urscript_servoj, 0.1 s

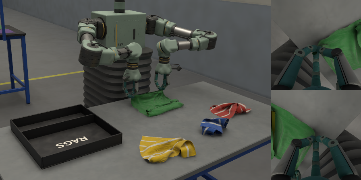R joints 82 30 -99 137 -138 105 75, 314 -103 55, 0 0 -100, -100 0 0, 1, tips 0 -9 147, 6 4 147, -7 4 148. L joints 82 33 -100 141 -138 105 76, 301 121 55, 0 0 -100, 100 1 0, 0, tips 0 8 144, 6 1 146, -9 -4 147. Torso joints 394. Base. Camera 1580 -1029 655, -75 56 -34, 59 81 4
servoj([1.4292, 0.5304, -1.7268, 2.3988, -2.4032, 1.8241, 1.3136]) # right
rq_move(254) # right
set_thumb([0.000, -0.009, 0.147]) # right
set_index([0.006, 0.004, 0.147]) # right
set_middle([-0.007, 0.004, 0.148]) # right
servoj([1.4285, 0.5775, -1.7413, 2.4555, -2.4129, 1.8289, 1.3262]) # left
rq_move(255) # left
set_thumb([0.000, 0.008, 0.144]) # left
set_index([0.006, 0.001, 0.146]) # left
set_middle([-0.009, -0.004, 0.147]) # left
set_torso([0.394])
set_base([0.000, 0.000, 0.0000])

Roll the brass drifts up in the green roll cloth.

servoj([1.4324, 0.5303, -1.7238, 2.3982, -2.3993, 1.8256, 1.3121]) # right
rq_move(194) # right
set_thumb([0.000, 0.017, 0.129]) # right
set_index([-0.025, -0.014, 0.119]) # right
set_middle([0.025, -0.015, 0.119]) # right
servoj([1.4318, 0.5785, -1.7382, 2.4539, -2.4073, 1.8296, 1.3223]) # left
rq_move(202) # left
set_thumb([0.000, -0.011, 0.131]) # left
set_index([-0.025, 0.015, 0.119]) # left
set_middle([0.024, 0.014, 0.119]) # left
set_base([0.000, 0.000, 0.0004])
